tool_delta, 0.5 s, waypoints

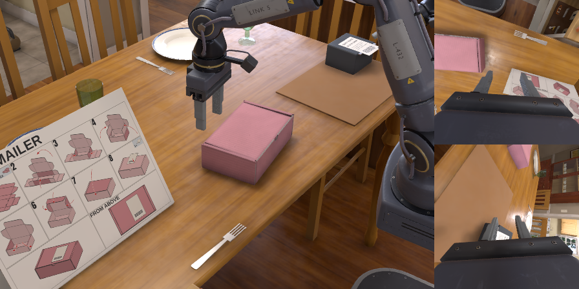R 496 796 1611, -84 51 -17, -52 -85 2, 38. L -15 689 1038, -1 100 -1, -47 -1 -88, 61. Base. Camera 941, 0 59 80, 100 0 0

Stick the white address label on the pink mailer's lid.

R458475460490479542497 L500500500 B500500500
